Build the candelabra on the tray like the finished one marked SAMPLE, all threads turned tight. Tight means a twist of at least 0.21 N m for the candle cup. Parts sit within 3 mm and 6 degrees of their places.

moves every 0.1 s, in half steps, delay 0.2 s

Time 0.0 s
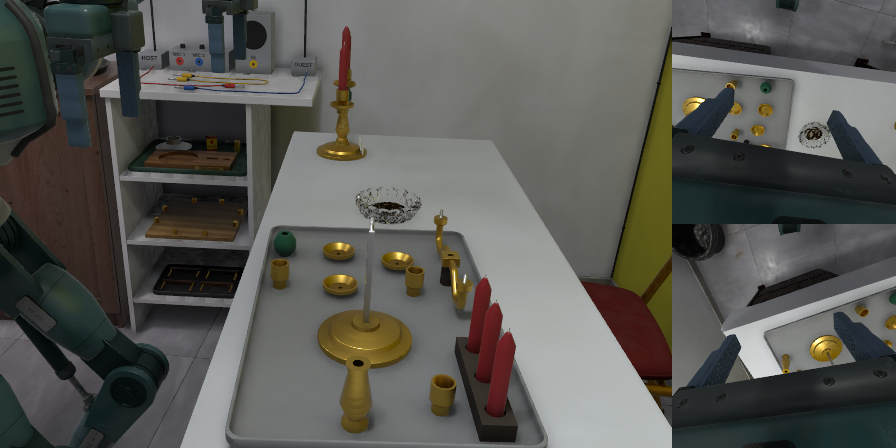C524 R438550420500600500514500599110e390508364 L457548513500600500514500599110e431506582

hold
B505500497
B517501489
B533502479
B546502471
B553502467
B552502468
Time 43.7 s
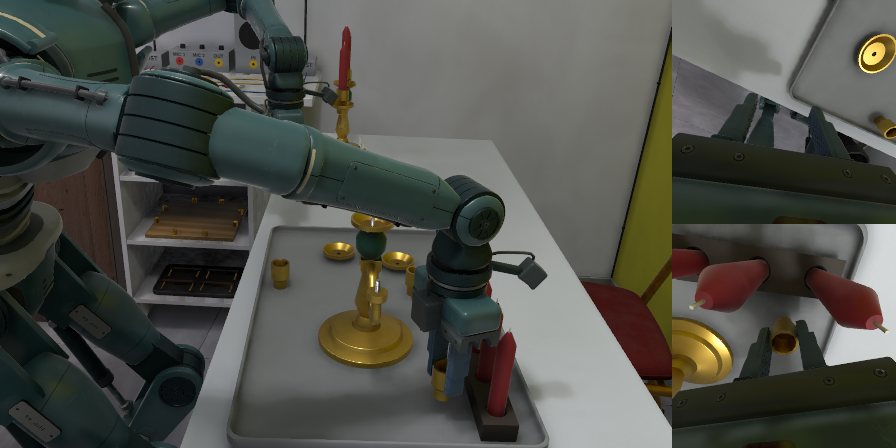C524 R533616401500600500542500409029e466535378 L478601527500600500521500402060e449524593

R494444508500462500500
R494444510500464500500e492472498
R494444510500464500500
R494442510500462500500
R494444510500462500500
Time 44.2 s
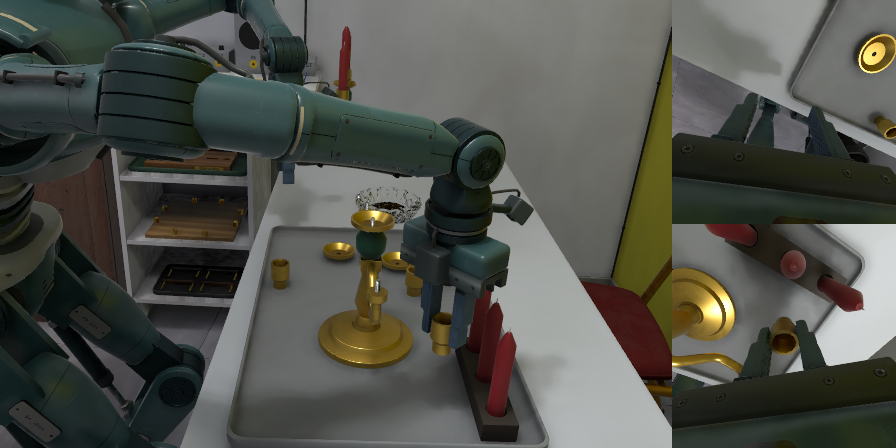C524 R532600403500600500571500429029e463528376 L478601527500600500521500402060e449525593

R494444510500464500500
R494444512500464500500
R492442514500462500500
R492446514500462500500
R492444514500464500500
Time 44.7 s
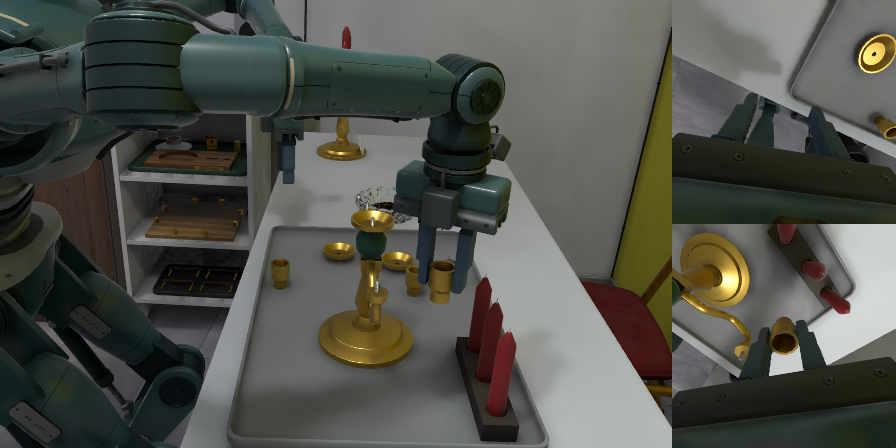C524 R530585406500600500591500459029e461523376 L478600527500600500521500402060e449524593

R490446516498464500500
R490446518500462500500
R488448522500462500500e496476508
R486452524500464500500e496474508
R482460532500464500500
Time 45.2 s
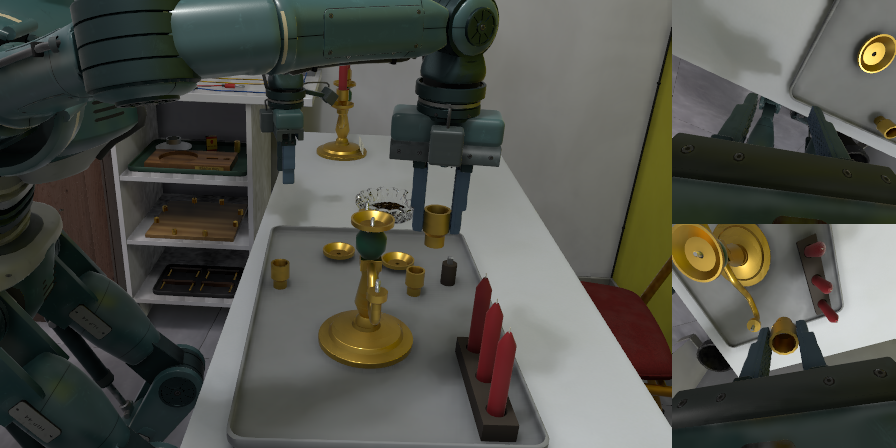C524 R528570411500600500600500493029e460517377 L478601527500600500521500402060e449524593

R477472540500462500500
R475488544500462500500
R473504548500464500500
R473518546500464500500
R475524544500464500500
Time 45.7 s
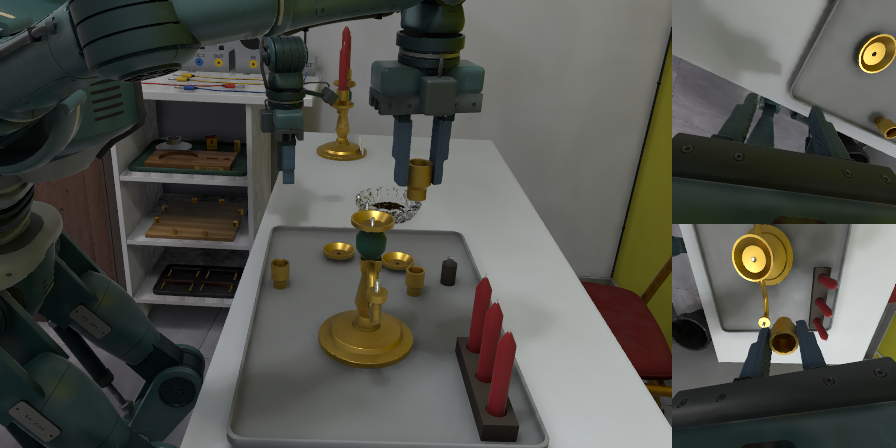C524 R522563421500600500596500528029e460514379 L478601527500600500521500402060e449524593

R480526538500464500500
R484528532500462500500
R486526526500462500500
R488522522500466500500e504504504
R494514512500480500500e502498504
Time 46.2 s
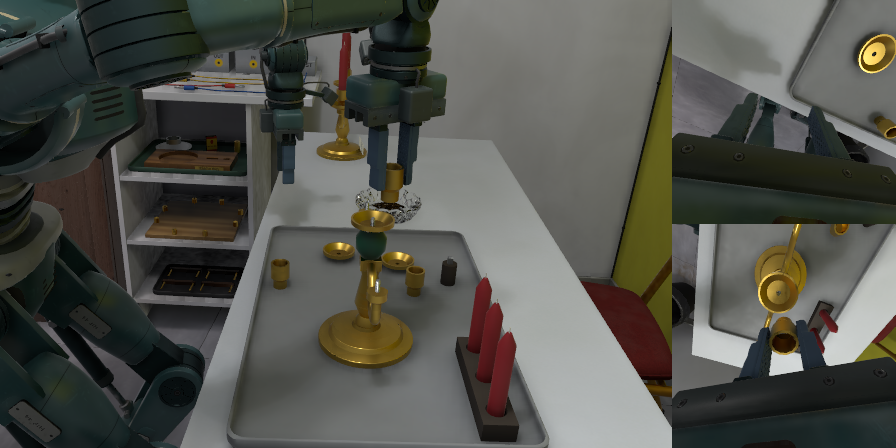C524 R517569431500600500582500557029e462516379 L478601527500600500521500402060e449524593

R498504504
hold
hold
R492512508
R486524514
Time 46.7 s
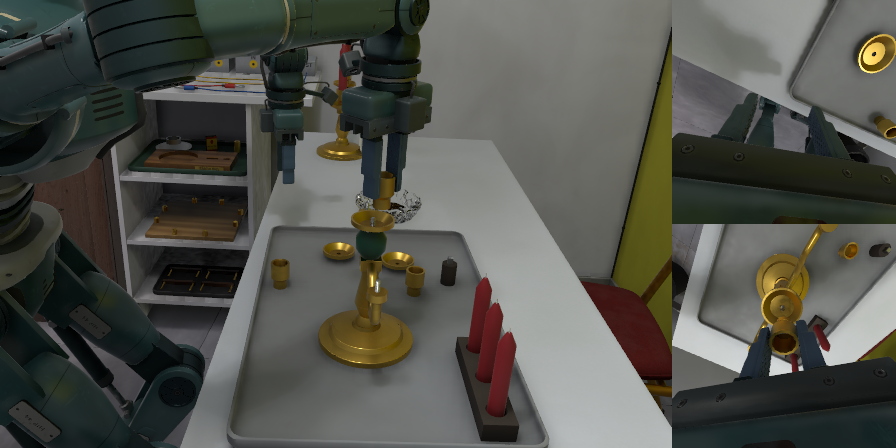C524 R515572434500600500572500570029e462517380 L478600527500600500521500402060e449524593

R488522510
R496514504
R500512502
R500512500
R500510500
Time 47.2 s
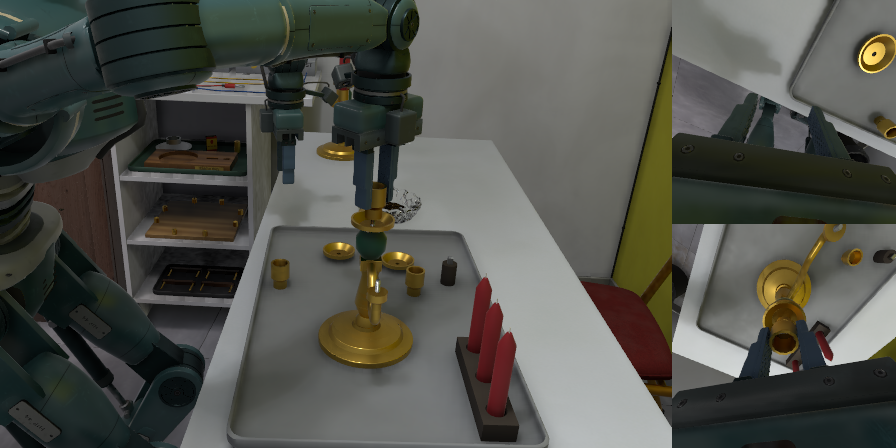C524 R513577436500600500572500569029e463518380 L478601527500600500521500402060e449524593

R500512498
hold
hold
R500506498500544500500
R500506498500588500500
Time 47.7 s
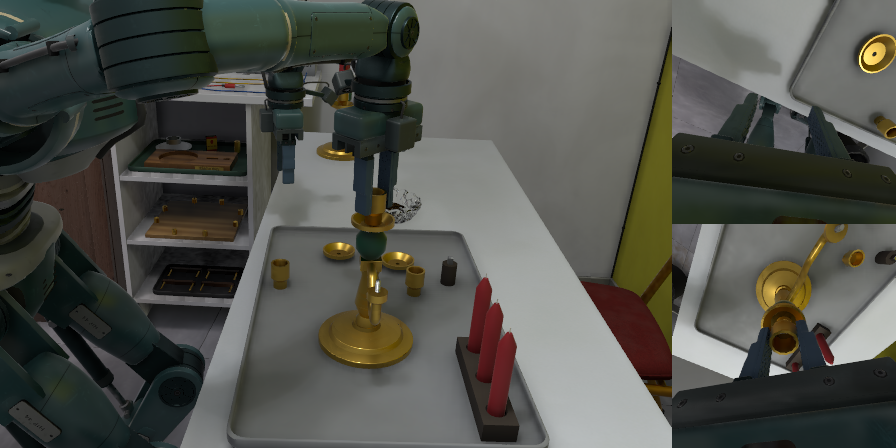C524 R513579436500600500572500570029e463519380 L478600527500600500521500402060e449524593

R500504498500606500500e496488502
R500506498500608500500
R500506498500608500500
R500504498500608500500e496486502
R500504498500608500500
